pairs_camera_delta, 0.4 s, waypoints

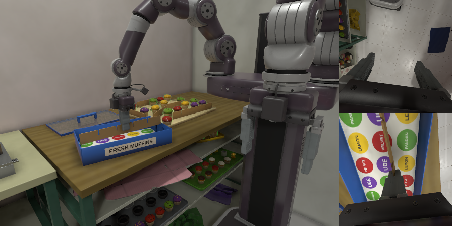R -172 52 798, 1 96 28, 61 22 -76, 2. L 194 77 383, 2 96 28, 72 18 -67, 94. Base. Camera 358, -2 -96 -28

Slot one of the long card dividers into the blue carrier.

R: position x=-1 y=+5 z=+1 rotation rx=+0.2 ry=+7.2 rz=+1.9 grip=-2 | L: position x=+0 y=+0 z=+0 rotation rx=+0.0 ry=+0.0 rz=+0.1 | base forward=+0 left=+0 turn_left=+0.1
